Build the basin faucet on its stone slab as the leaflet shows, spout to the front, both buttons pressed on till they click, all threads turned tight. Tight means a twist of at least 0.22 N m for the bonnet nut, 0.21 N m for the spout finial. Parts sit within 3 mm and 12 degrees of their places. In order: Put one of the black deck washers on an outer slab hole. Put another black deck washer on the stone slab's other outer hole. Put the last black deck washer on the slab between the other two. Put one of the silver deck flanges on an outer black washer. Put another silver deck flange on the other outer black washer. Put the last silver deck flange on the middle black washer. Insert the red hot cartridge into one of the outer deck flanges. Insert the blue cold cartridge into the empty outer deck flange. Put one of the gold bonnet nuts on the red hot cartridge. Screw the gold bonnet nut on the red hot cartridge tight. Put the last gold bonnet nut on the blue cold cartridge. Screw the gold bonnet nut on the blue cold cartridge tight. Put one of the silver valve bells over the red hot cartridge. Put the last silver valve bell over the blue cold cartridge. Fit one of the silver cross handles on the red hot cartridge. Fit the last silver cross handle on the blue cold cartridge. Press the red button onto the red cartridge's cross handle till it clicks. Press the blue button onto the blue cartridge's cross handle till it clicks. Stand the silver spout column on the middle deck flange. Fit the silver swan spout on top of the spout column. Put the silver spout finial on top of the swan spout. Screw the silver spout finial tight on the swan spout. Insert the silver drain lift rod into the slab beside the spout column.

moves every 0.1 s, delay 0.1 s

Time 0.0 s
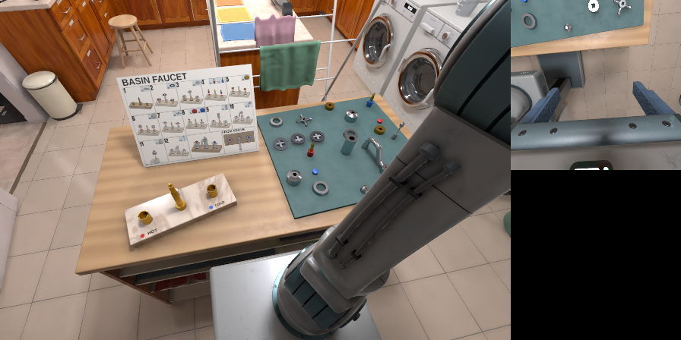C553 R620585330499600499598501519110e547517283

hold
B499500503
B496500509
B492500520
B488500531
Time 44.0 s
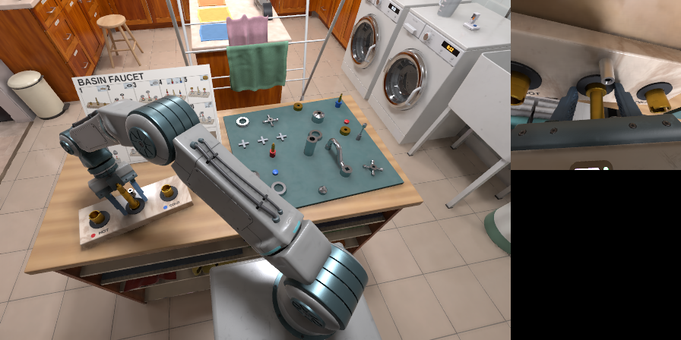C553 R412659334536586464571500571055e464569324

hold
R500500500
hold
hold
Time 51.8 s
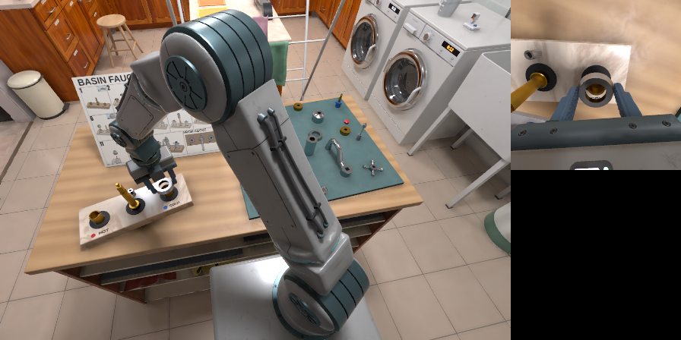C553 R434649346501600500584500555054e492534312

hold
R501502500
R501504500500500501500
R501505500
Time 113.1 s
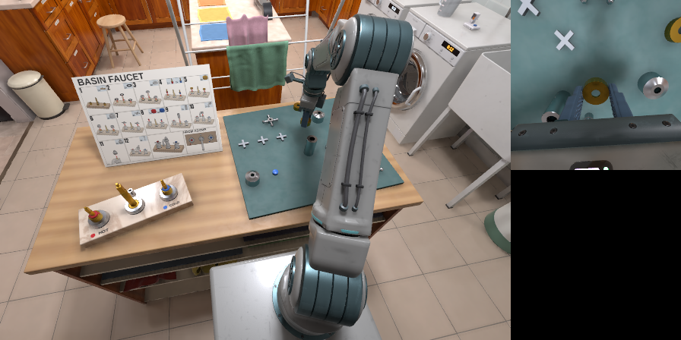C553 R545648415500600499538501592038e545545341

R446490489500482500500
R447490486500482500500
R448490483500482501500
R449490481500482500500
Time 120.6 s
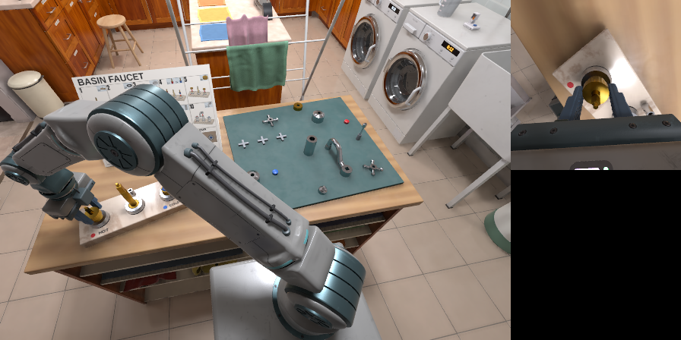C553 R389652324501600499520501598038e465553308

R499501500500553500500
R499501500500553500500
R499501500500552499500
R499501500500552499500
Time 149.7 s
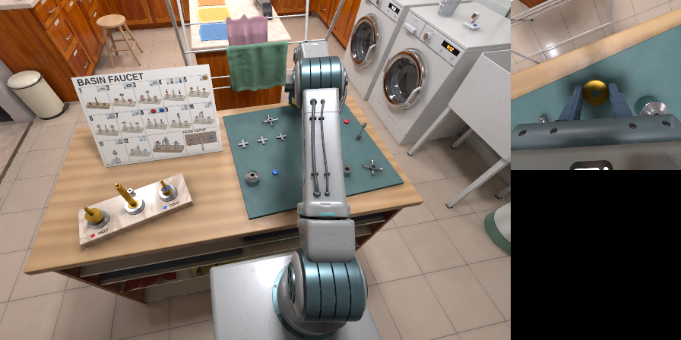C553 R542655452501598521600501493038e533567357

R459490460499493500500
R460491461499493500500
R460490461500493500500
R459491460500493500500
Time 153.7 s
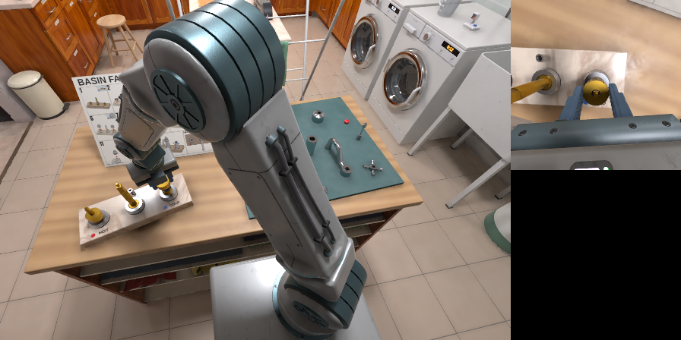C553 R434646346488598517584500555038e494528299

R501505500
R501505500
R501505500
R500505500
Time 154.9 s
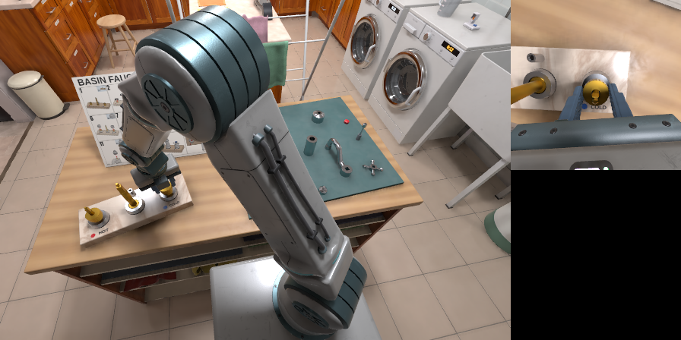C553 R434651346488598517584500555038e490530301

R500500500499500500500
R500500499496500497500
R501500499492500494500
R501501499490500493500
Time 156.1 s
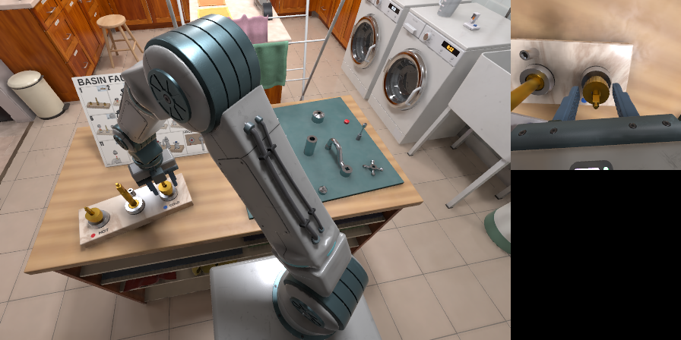C553 R435652346500600500582500557049e488534309

R501500501500444500500
R501500500500444500500
R500500500500444500500
R500500500500444500500
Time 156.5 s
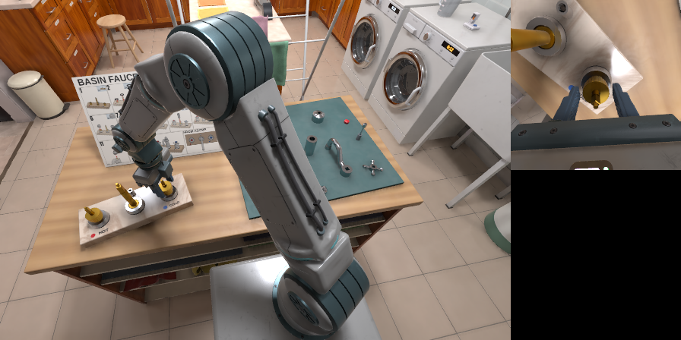C553 R435652346501600500514500599049e492535314

R500500500500444500500
R500500500500444500500
R500500500500444500500e509504512
R501500500500444500500
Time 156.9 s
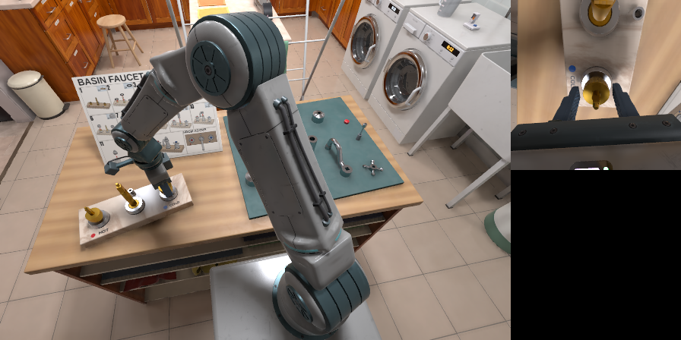C553 R434652346501600500436501577049e496536320

R500500499500443500500
R500500500500444500500
R500500501500444500500
R501500500500446500500
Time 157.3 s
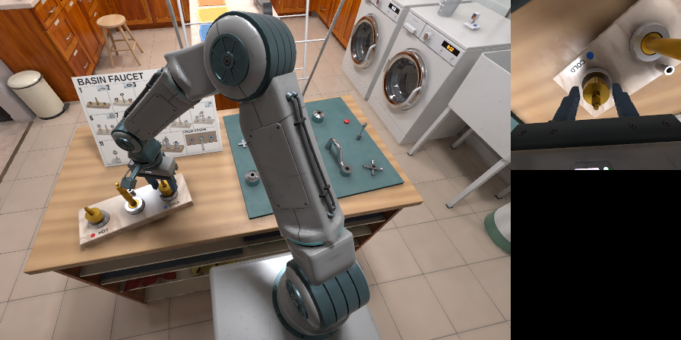C553 R435652346501600500400501505049e500538326

R500500500499457501500
R500500500499471500460
R500500500500484500460
R501500500500494500462
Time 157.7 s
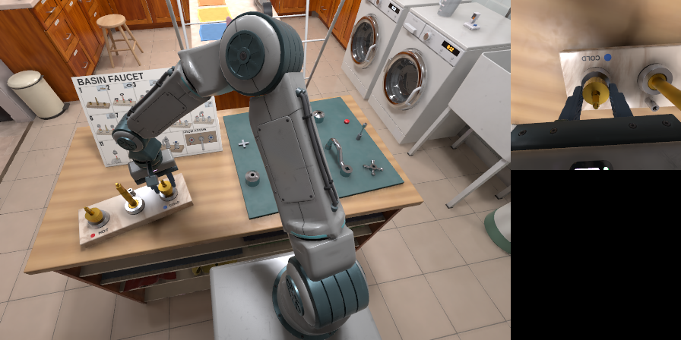C553 R434652346501600499413500450038e504541332

R501500500500498500500
hold
hold
R501501500500522500500
R501501500500545500500
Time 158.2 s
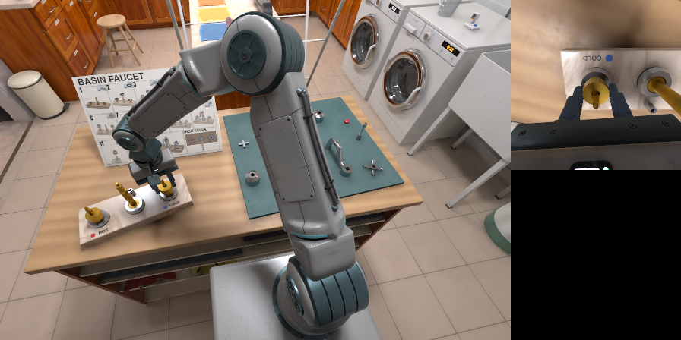C553 R434652346500600499413500451038e505542332

R501501500500555500500
R501501500500555500500
R501501500500556500500
R501501500500556500500
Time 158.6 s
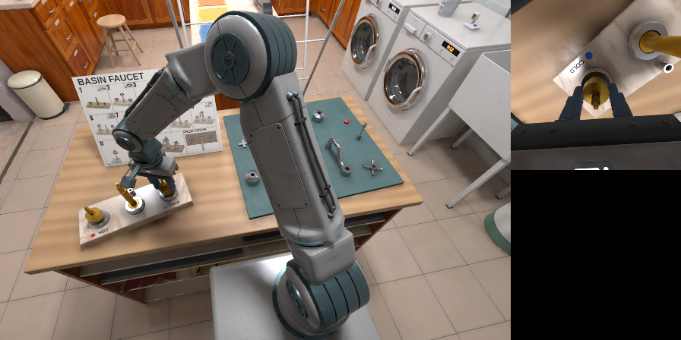C553 R434652346500600500404500527038e501538326

R501501500500556500500
R501501500500556500500
R501501500500556500500
R501501500499556500500
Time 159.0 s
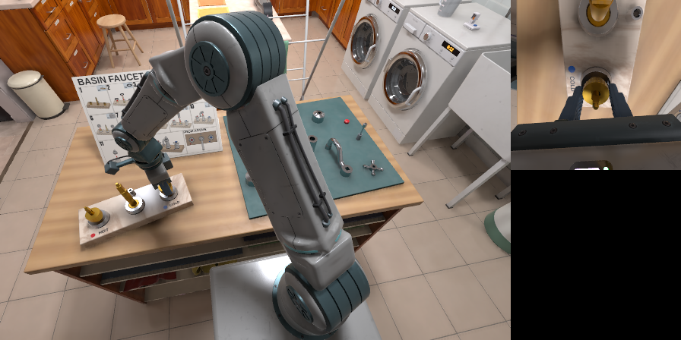C553 R434652346500600500455500589038e496536320

R501500500499556500500
R501500499500556500500
R501500499499556500500
R501500499499556500500
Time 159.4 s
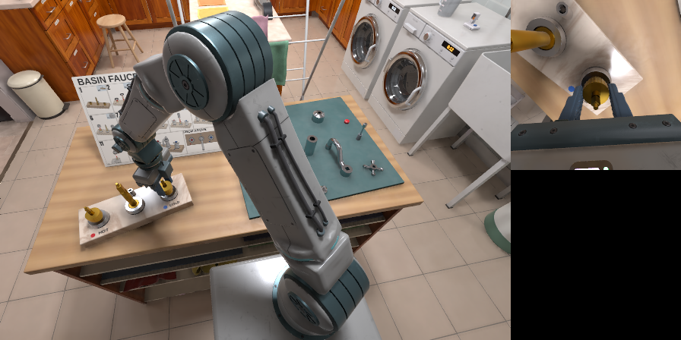C553 R435652346500600500534500594038e492534313

R501500499499556500500
R501500499499556500500
R501500499499555500500
R501501499499555500500
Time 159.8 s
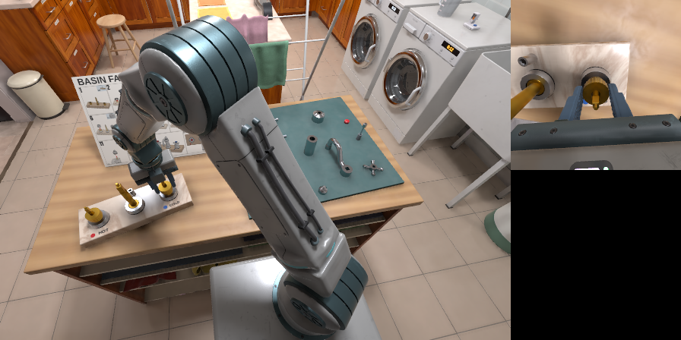C553 R435652346501600500592499539038e488534308

R501501499500556500500
R500501499500556500500
R500501499500556500500
R500501499500556500500
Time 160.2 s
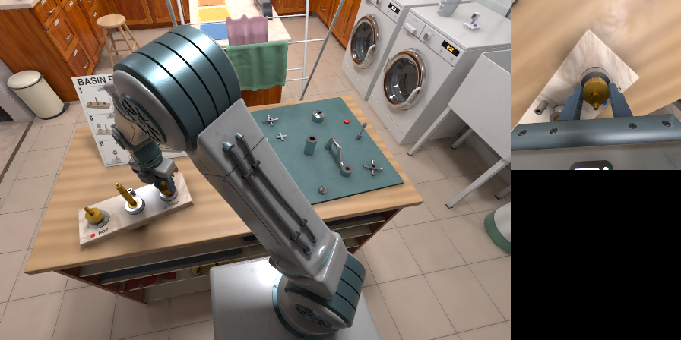C553 R435652346501600500591499459038e483535302

R500501499500555501500
R500501499500555501500
R500501499500555500500
R500501499500553500500e486505484
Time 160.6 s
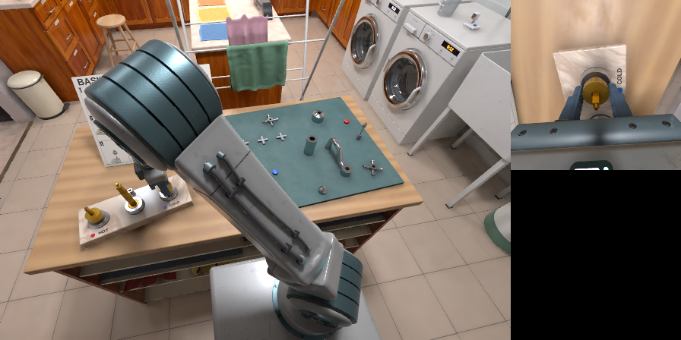C553 R435652346501600499533499405038e479536297

R500501499500542500500
R500500499500529500511
R500500499500516500500
R500500500500503500500
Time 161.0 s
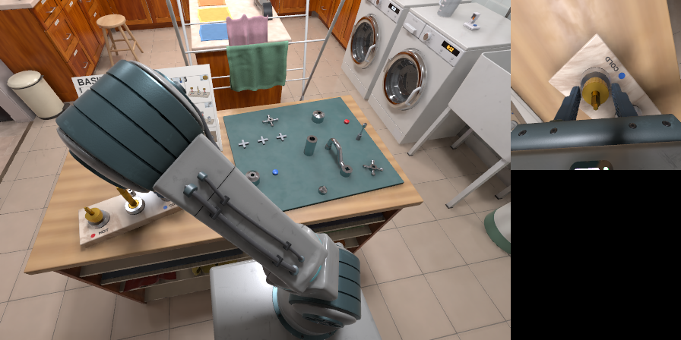C553 R435652346501600499477499403049e474537291

R500500500500479500500
R500500501500457500500
R501500501500447500500
R500500500500445500500
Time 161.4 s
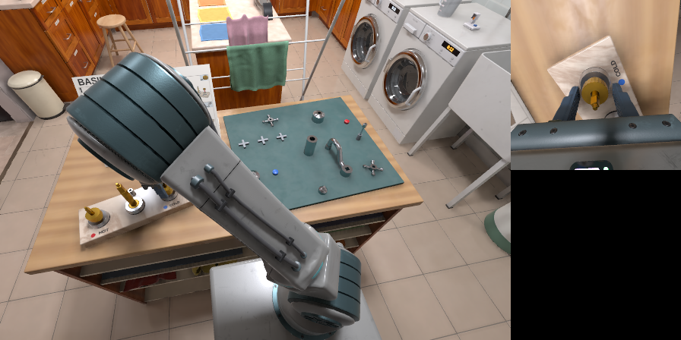C553 R435652346501600499527499404049e477536295

R500500500500444500500
R500500500500444500500
R500499500500445501500
R501499500500445500500
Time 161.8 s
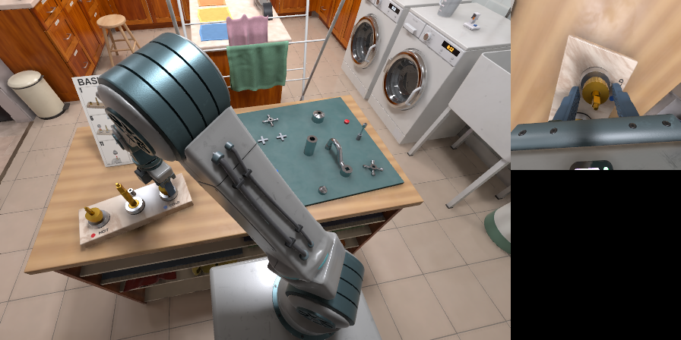C553 R434652346500600500589499454049e482535301

R501500500500445500500
R500500500500445500500
R500500500500445500500
R500500500500445500500
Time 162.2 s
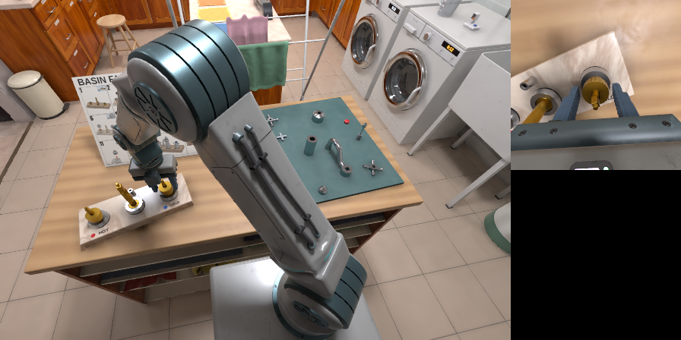C553 R435652346501600500597500524049e485534305

R500500500500445500500
R500500500500445500500
R500500500500445500500
R500500500500445500500
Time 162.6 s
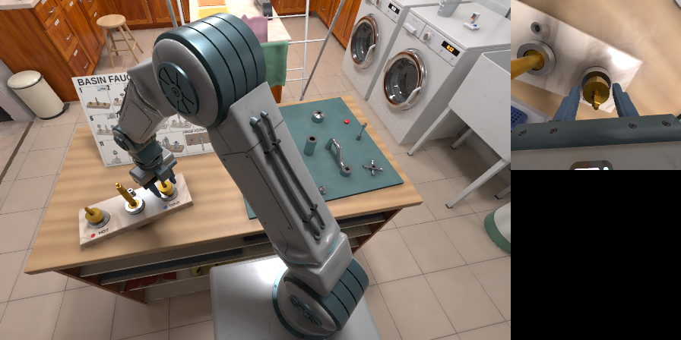C553 R435652346500600500549500587049e490534311

R501500500500445500500
R501500500500445500500
R500500500500445500500
R500500501500445500500
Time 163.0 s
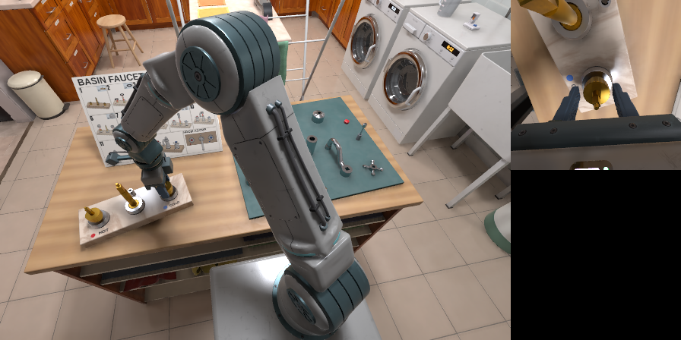C553 R435652346500600499470501595049e494535317

R500500500500444500500
R501500500500445500500
R501500500500445500500
R500500500500445500500
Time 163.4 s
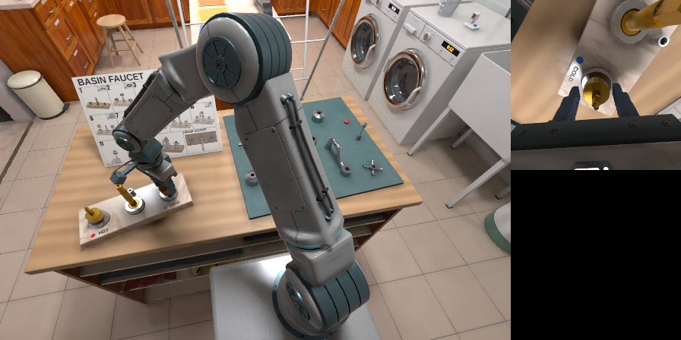C553 R435652346501600499410501543049e499538324

R500500500500445500500
R500500500500447500500
R500500500500458501500
R500500500500471501460
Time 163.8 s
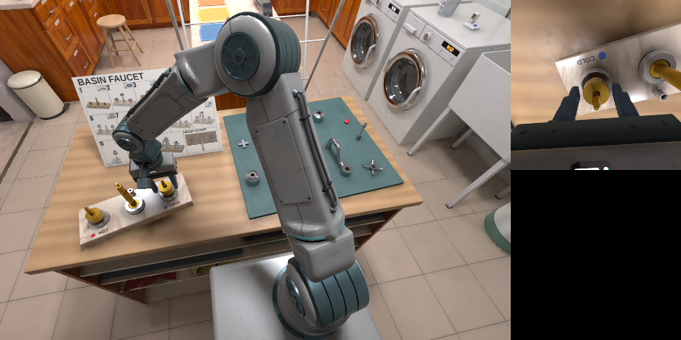C553 R434652346501600499406501467049e503541331

R501500500500484500460
R501500500500493500462
hold
hold
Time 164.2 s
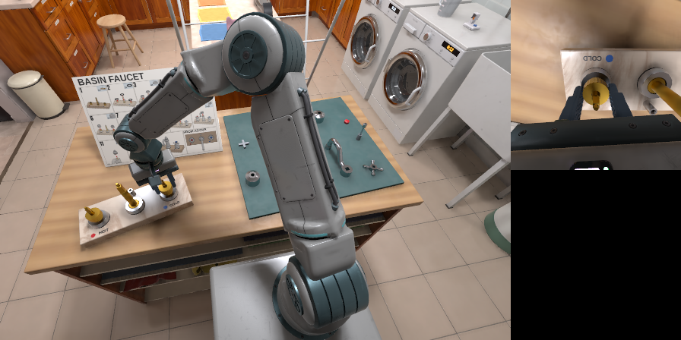C553 R435652346500600499415500447037e505542333

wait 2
R501500500500523500500
R501500500500546499500
R501500500500555499500
R501500500500556500500
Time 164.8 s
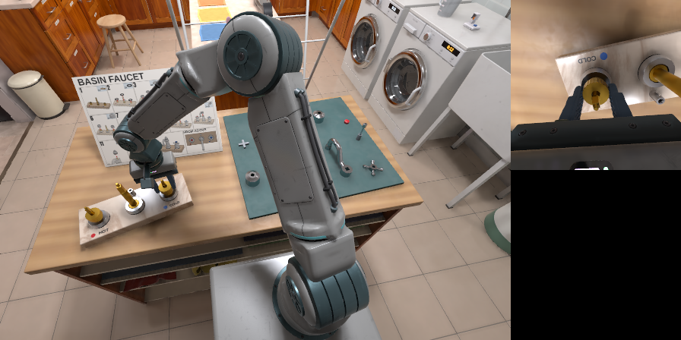C553 R434652346500600500403500477037e503541330

R501500500500556500500
R501500500500556500500
R501500500500556500500
R501500500500556500500
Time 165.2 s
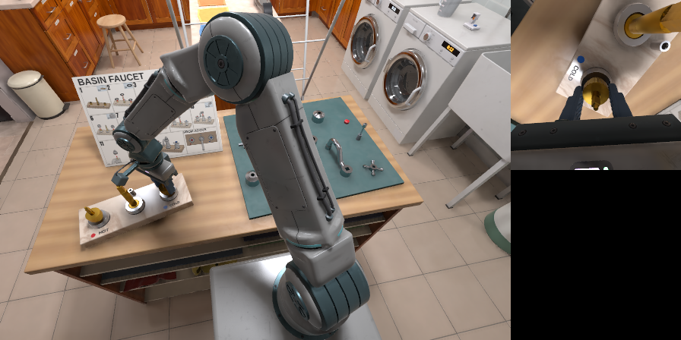C553 R434652346500600500417500555037e499537323

R501500500500556500500
R501500500499556500500
R501500500499556500500
R501500500500555499500
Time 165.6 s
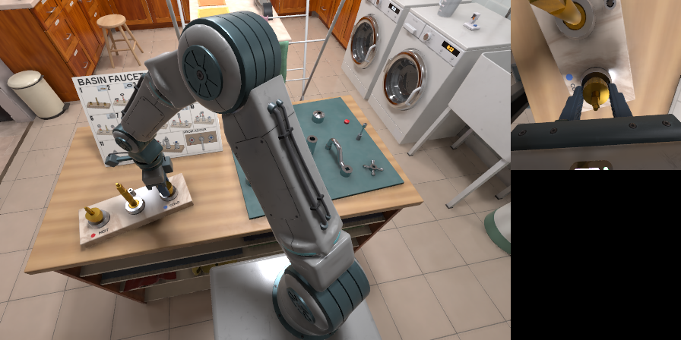C553 R434652346500600500484500599037e494535317

R501500499500555499500
R501500499499556500500
R501500499499556500500
R501500499499555500500
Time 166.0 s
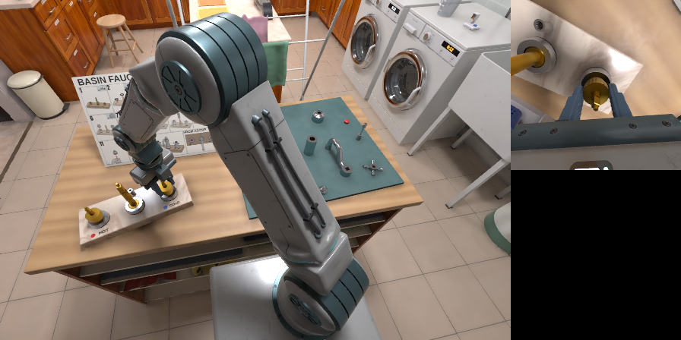C553 R434652346500600500561500579037e490534311

R501500499499555500500
R501500499499556500500e487501484
R501500499499556500500
R500500499500555500500
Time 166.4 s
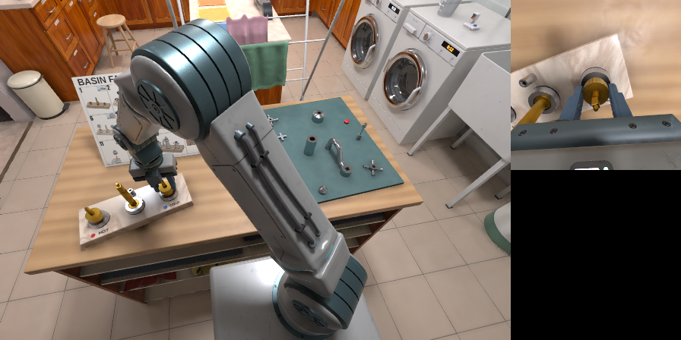C553 R435652346501600500600499509037e485534305

R500500499500555500500
R500500499500555500500
R500500499500555500500
R500500499500556500500
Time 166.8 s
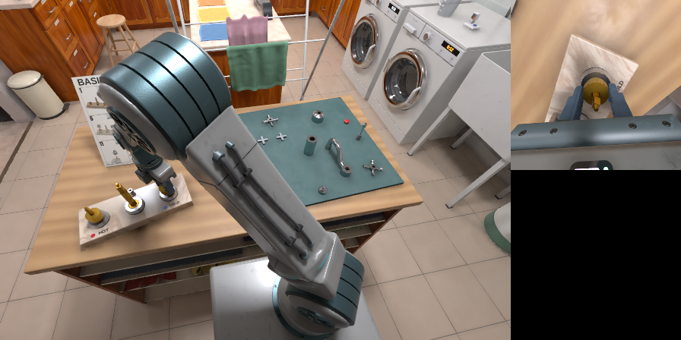C553 R435652346501600500575499434037e480535299

R500500499500556500500
R500500499500553500500
R500500499500542500500
R500500499500529500512
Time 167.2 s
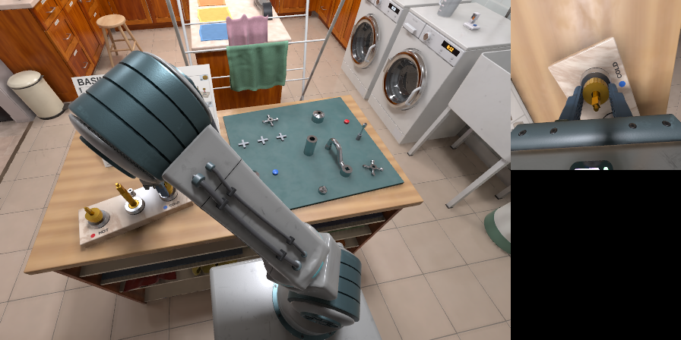C553 R435653346501600499503499400037e476537293

R500500499500516500500
R500500500500503500500
R500500501500479500500
R500500500500457500500
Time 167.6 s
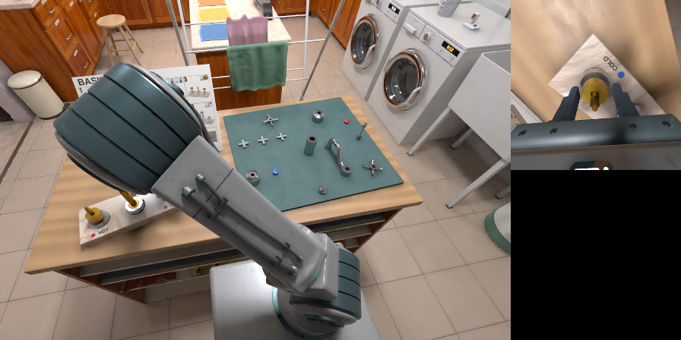C553 R435653346501600499477500403049e474538291

R501500500500446500500
R501499500500444500500
R500499501500445500500
R500500500500445500500
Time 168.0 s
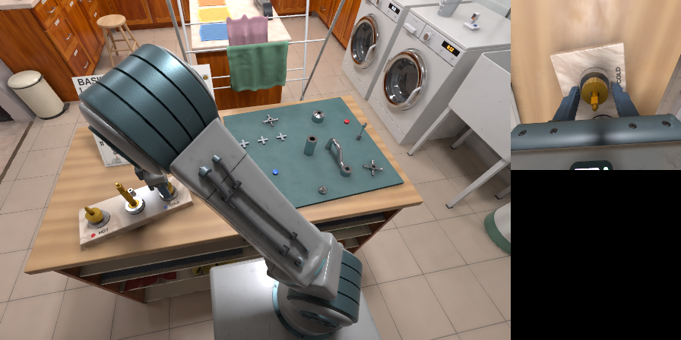C553 R435653346501600500555499416049e479535298

R500500500500445500500
R500500500500445500500
R500500500500445500500
R500500500500445500500
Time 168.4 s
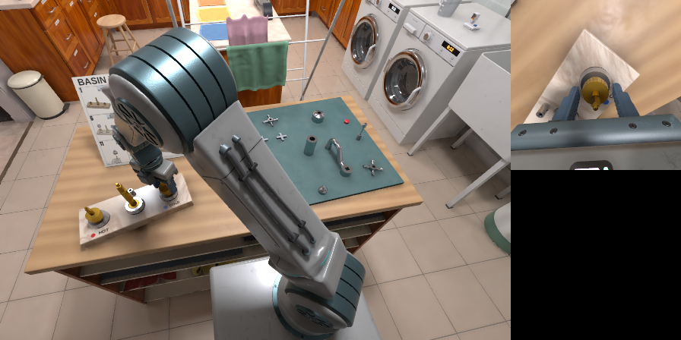C553 R435653346501600500596499473049e483535302

R501500500500445500500
R501500500500444500500
R500500500500444500500
R500500500500445500500
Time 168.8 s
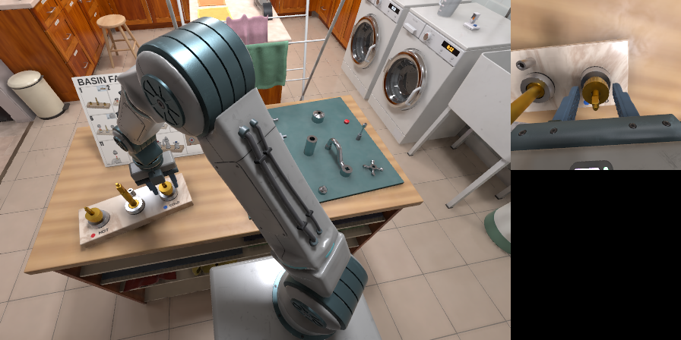C553 R435653346501600500585499552049e487534308

R500500500500445500500
R501500500500445500500
R500500501500445500500
R500500500500445500500
